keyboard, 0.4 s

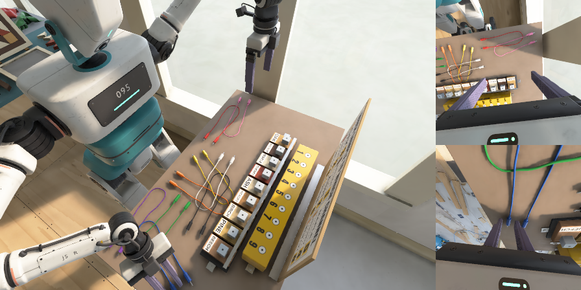R -167 764 61, 32 86 -40, 78 0 63, 34. L 119 495 653, 0 100 0, 54 0 84, 128. Base. Camera 788, -3 80 60, 100 4 0

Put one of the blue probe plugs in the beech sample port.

R> f10
